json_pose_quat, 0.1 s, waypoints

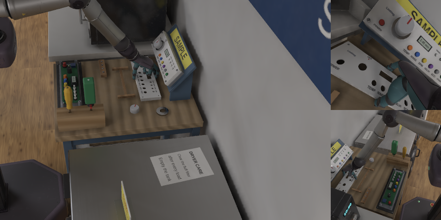R 702 83 15, 0 0 -100, 100 -6 0, 89, tips 15 -4 124, 24 101 126, 6 99 125, -9 40 61, -21 39 55. Base. Camera 297 -1507 1209, 24 72 -65, 96 -27 5
{"arm": {"position": [0.702, 0.083, 0.015], "rotation": [0.002, 0.730, 0.684, 0.001], "gripper": 0.089, "thumb": [0.015, -0.004, 0.124], "index": [0.024, 0.101, 0.126], "middle": [0.006, 0.099, 0.125], "ring": [-0.009, 0.040, 0.061], "little": [-0.021, 0.039, 0.055]}, "base": [0.000, 0.000, 0.000]}

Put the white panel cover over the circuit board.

{"arm": {"position": [0.695, 0.083, 0.029], "rotation": [0.000, 0.732, 0.681, 0.000], "gripper": 0.075, "thumb": [0.015, 0.005, 0.125], "index": [0.023, 0.099, 0.127], "middle": [0.006, 0.093, 0.125], "ring": [-0.009, 0.041, 0.058], "little": [-0.021, 0.039, 0.053]}}
